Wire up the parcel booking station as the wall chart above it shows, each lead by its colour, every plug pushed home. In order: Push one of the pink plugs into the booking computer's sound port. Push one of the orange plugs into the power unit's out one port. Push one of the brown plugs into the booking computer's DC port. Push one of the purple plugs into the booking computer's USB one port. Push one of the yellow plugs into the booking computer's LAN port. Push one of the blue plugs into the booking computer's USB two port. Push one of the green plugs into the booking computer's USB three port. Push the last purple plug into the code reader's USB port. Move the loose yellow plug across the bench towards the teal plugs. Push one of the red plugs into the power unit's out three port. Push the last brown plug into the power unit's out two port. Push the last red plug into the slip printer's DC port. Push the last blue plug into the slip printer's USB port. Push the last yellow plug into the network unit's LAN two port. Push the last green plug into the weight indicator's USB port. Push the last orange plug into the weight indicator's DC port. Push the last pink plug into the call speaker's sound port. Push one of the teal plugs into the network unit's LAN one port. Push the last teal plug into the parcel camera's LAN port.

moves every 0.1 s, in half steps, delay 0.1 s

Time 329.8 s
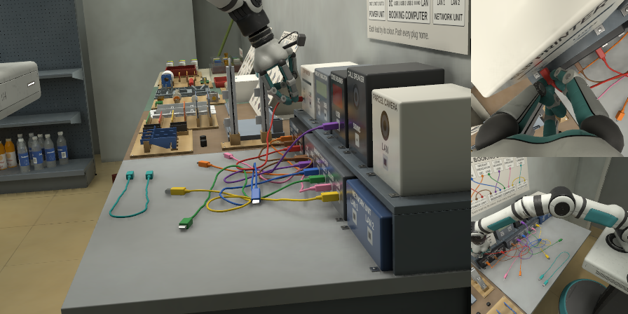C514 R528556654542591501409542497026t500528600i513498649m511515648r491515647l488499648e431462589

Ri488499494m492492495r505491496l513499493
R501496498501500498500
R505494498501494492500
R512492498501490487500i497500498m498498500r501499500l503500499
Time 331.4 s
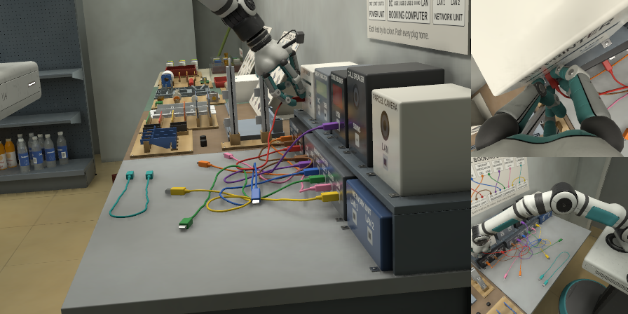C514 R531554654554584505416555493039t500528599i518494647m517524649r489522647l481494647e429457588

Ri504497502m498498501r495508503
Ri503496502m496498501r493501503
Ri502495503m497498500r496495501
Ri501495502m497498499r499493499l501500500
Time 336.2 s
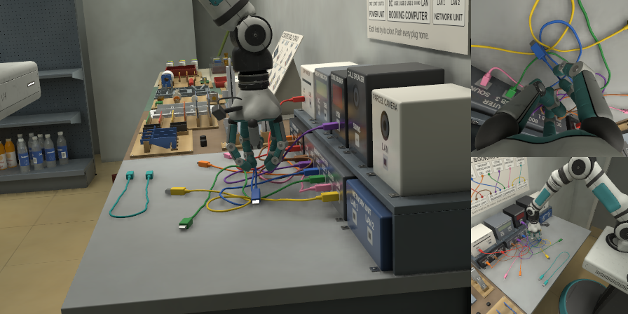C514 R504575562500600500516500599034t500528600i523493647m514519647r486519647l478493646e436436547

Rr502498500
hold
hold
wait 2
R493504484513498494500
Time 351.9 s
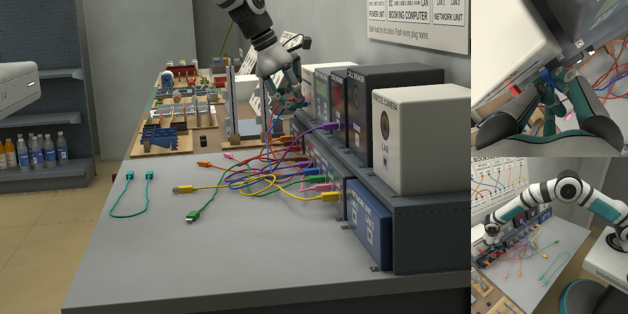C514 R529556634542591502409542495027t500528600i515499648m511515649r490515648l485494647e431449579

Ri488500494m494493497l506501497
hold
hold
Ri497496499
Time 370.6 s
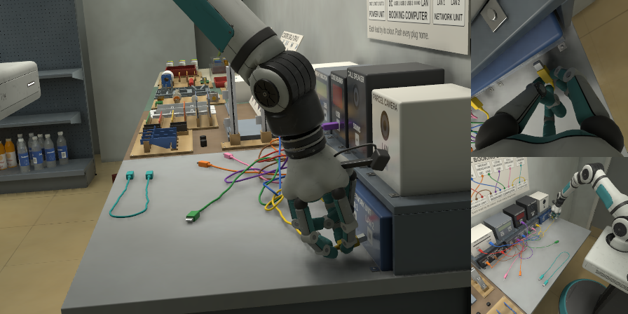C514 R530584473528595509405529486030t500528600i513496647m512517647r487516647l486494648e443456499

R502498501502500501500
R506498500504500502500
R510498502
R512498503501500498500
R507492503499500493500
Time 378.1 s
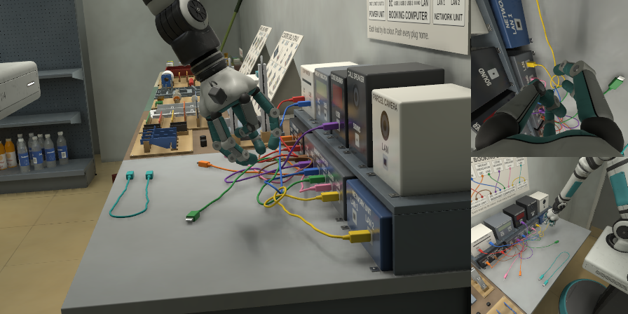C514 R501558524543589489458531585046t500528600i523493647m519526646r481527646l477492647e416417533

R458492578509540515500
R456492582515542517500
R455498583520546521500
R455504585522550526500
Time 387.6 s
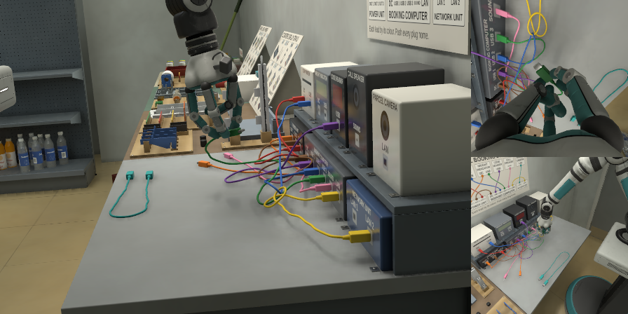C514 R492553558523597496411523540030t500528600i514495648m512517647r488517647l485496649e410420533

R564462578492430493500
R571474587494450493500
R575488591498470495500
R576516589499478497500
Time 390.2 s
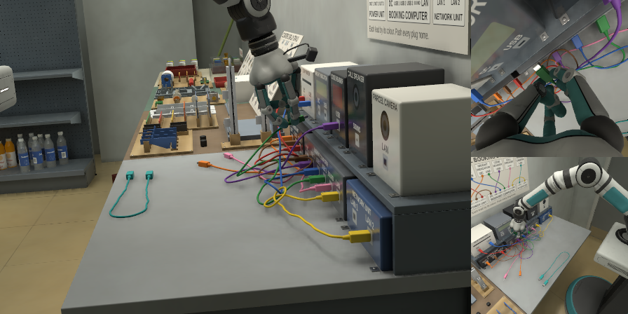C514 R522558589529596503405529493030t500528600i513495648m512517647r488517647l485497649e428443547

R536500502499514497500
R528498500
R516496498
hold
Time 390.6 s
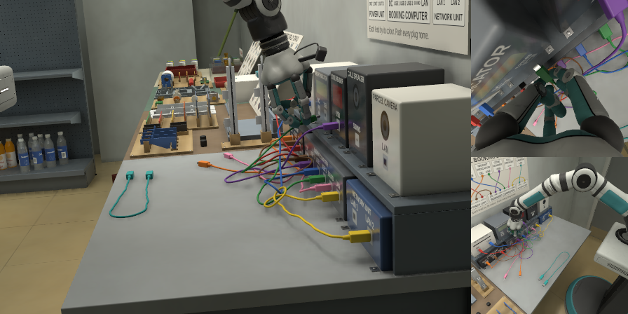C514 R529558590531595499405531500030t500528600i513495648m512517647r488517647l485497649e431448549

hold
hold
hold
hold
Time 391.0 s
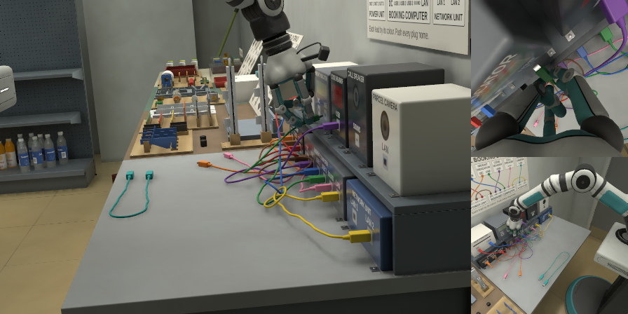C514 R530558590531595500405531500030t500528600i513495648m512517647r488517647l485497649e431448549

hold
R501498498506498500500
R507498499513498499500
R510498496
R512496498
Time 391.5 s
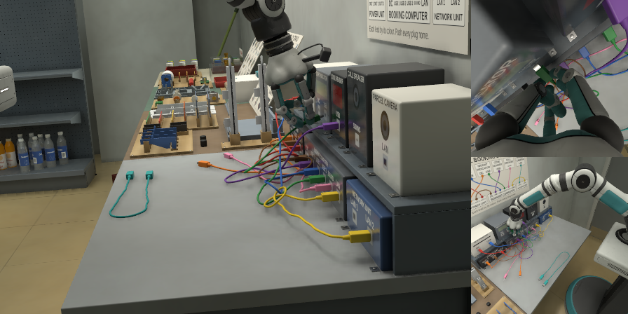C514 R531558590531595505405531501030t500528600i513495648m512517647r488517647l485497649e432448547

R506494500501498492500
R503488499498498484500
R499484497496496477500
R498484499497496475500
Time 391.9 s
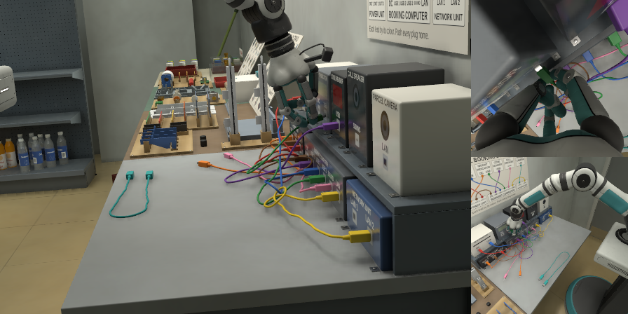C514 R532557590538593505407538500030t500528600i513497648m512517647r488517647l485499649e430445547

R499488502499498482500
hold
R501496498
hold
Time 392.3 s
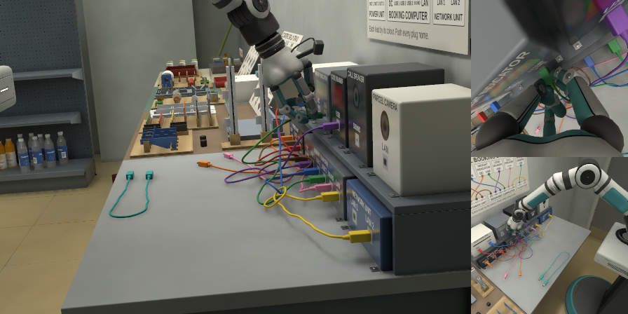C514 R532556590547588504412547498030t500528600i513497648m512517647r488517647l485499649e428443548

hold
hold
hold
hold
Ri499498498m497495500r503495500l505495497
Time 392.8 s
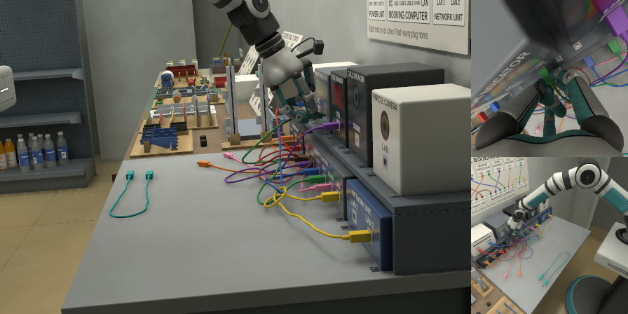C514 R532556590547588504412547498030t500528600i513497648m512517647r488517647l485499649e428443547

Ri500496499l506492497
Ri499495499m497495500r503496500l507492497
Ri494495497m496495499r504495499l510494495
Ri490497495m494495498r504495498l511497494
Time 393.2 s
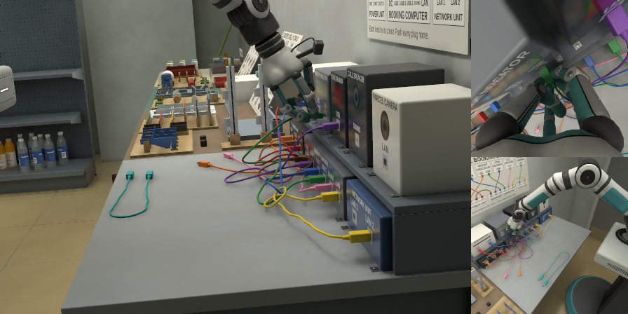C514 R532556590547588504412547498025t500528600i516494648m511513648r490513647l486494648e428443548

Ri487500494m493495498r505494498l513500494
hold
hold
Ri496503499m498499498r501499499l502504499
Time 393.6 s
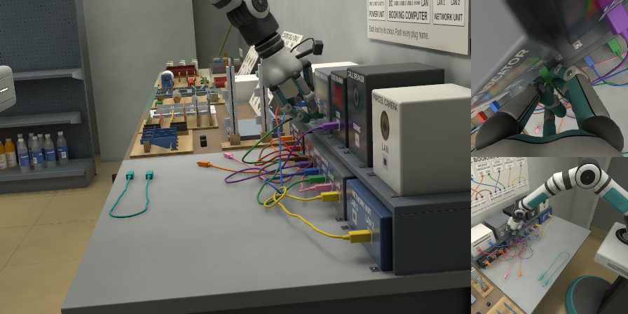C514 R532556590546589504411546498023t500528600i515493648m510512648r491512648l487493648e428443548

Ri493506497m499501498r500501498l504507497
Ri492507496m500502499r499502499l506509496
Ri490506494m498499498r501499498l509508494
Ri488504493m497495496r503494496l511506493
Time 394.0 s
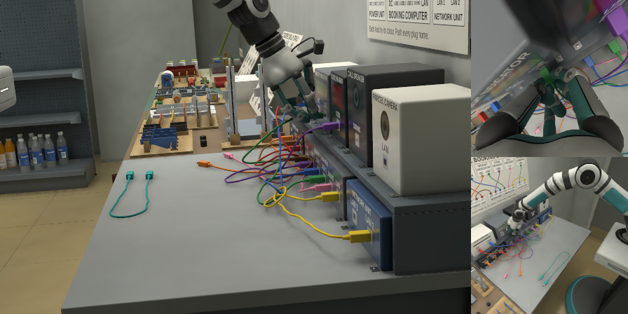C514 R533556590547588504412547498028t500528600i514498648m510516648r489516648l485498648e428443547

Ri487501493m495490495r505490495l513502493
hold
R501498498496494498500
R506498500494490498500
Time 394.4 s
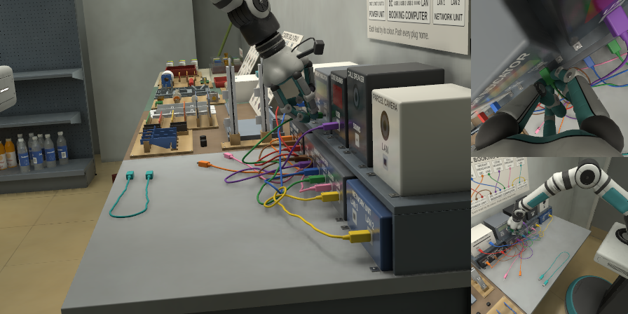C514 R533556590547588504412547498025t500528600i514497648m510514647r490514647l486497647e428443548

R511496500496492494500i497499499m499497499l503499499
R514494502499496493500i495498498m498494498l505498498
R517492500500500489500i492497497m497492498l507497498
R522492500501500487500i489497495m498491497l510497496
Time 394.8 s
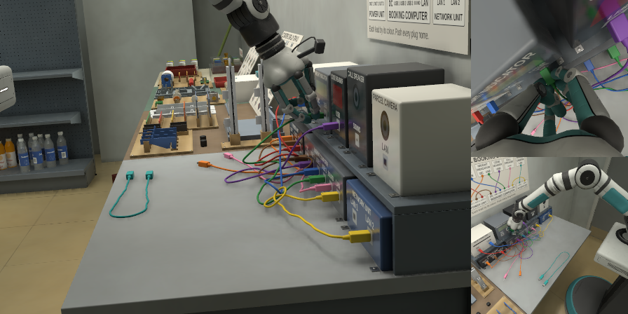C514 R533556590549587504413549492026t500528600i515497648m510515648r490515647l486497648e428444548

R517492500502500490500i486497494m498490497l512497495
Ri485496493m498487495l514497493
hold
hold
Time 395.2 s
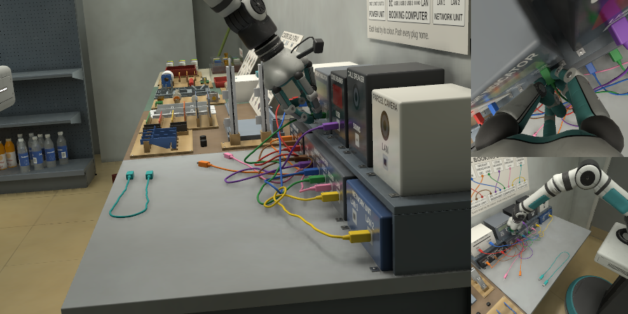C514 R534556590552585504415552493026t500528600i514496648m509515648r490515647l486496648e428444548

Ri506498500m503505500r497505500l494498500
hold
Rm504504500r496504500
Ri507498501m508502500r493502500l493498501
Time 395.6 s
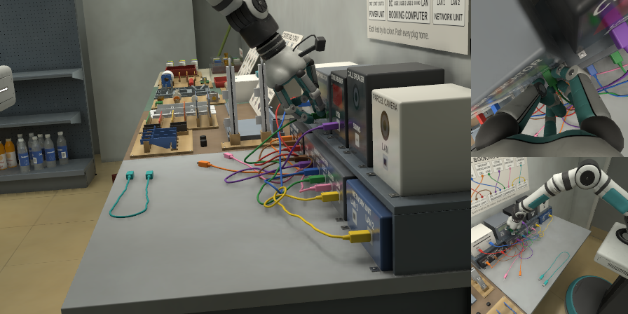C514 R536555591553585504416553493037t500528600i519495648m511524649r487522648l482494648e428444548

Ri504499500m511499499r492502499l496499500
Ri502500500m511499499r495503499l498500500
Rm506501500r499503500l499499501
Ri501499502m499502501r502502501l499498502
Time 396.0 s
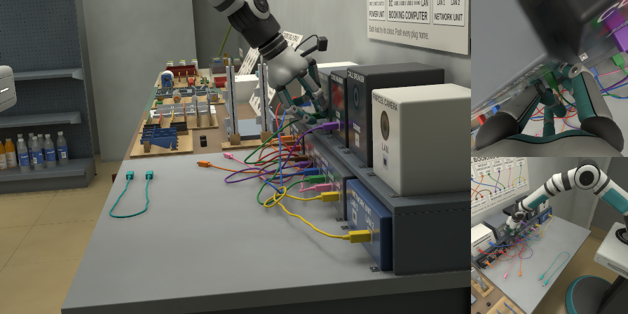C514 R537555591554584504416554493045t500528600i522495648m522524648r481524647l479495647e429444548

Ri501498502m496501501l500497502
Rm495500500l499496502
Ri501497501m497500500
Rl498495501
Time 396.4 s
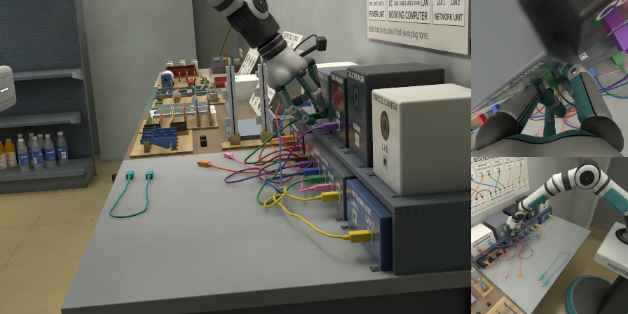C514 R536555591554584504416554493043t500528600i522494649m518525649r483525648l479494649e428444548

R497496497i500497500
R484478496i500497499l497495499
R471458497502502501500l496496499
R461446501512518503500t500500501i501501499l498500499
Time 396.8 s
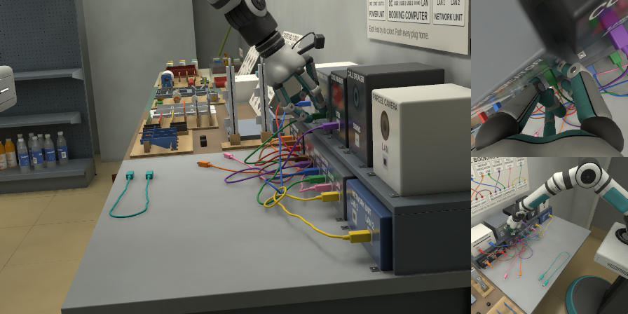C514 R534551590554584505416554493043t500528600i522491648m517525649r483525648l477490648e426440547

R457450506524538505500i501501499m501501499r499501499l500502499
R464468509526542506500i501501499l501503499
R483488506516524504500m502501499
R496498500504508502500m501501498r499501499
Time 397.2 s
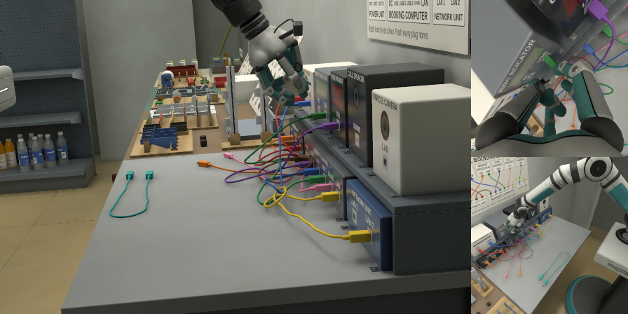C514 R527544592552585505416550521045t500528601i523493647m518526648r482526647l477492647e421434546

hold
hold
R485496505512520503500m501500500
R471494514525540508500
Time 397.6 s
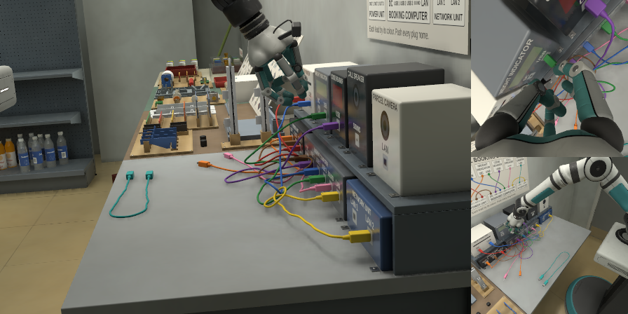C514 R526544592551586504417548528046t500528601i523493647m519526646r481526646l477492647e420434547

R459498520534556512500
R456502523536564512500
R457504526536570512500
R456506528536570512500
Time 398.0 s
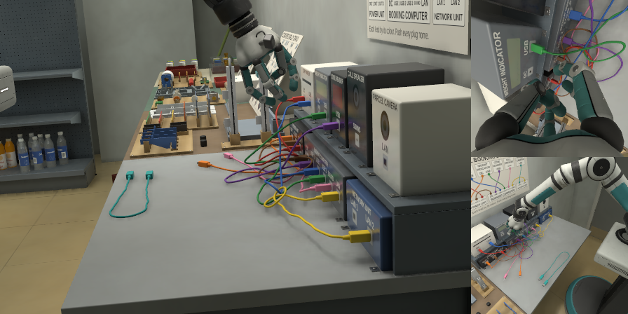C514 R517545598546589504437529572046t500528601i523493647m519526646r481526646l477492647e417432549

R455508525535570514500
R455506525533572515500
R455508525531572515500
R457510526531572515500
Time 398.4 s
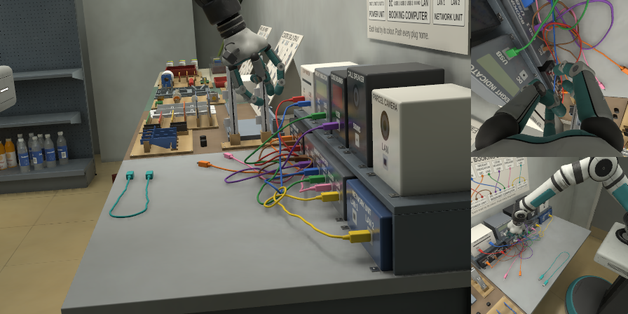C514 R508547604539592504482504598046t500528601i523493647m519526646r481526646l477492647e415432551

R455512525529574514500
R457512526526574515500
R457512526526574515500
R457512526524576514500
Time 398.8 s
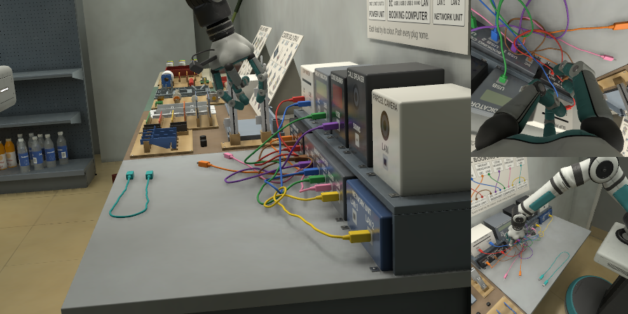C514 R499550610531595504536485592046t500528601i523493647m519526646r481526646l477492647e414432554

R456514523522576515500
R457516526520576515500
R460518525520576515500
R463522522517576516500
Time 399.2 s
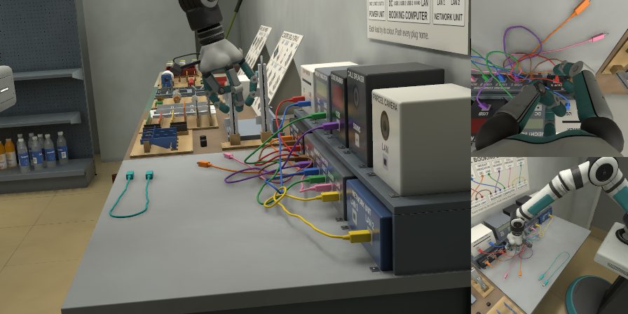C514 R490554615522597503581480555046t500528601i523493647m519526646r481526646l477492647e413434557

R467528517514576514500
R472536515511578515500
R478542513511578515500
R482542512509578515500
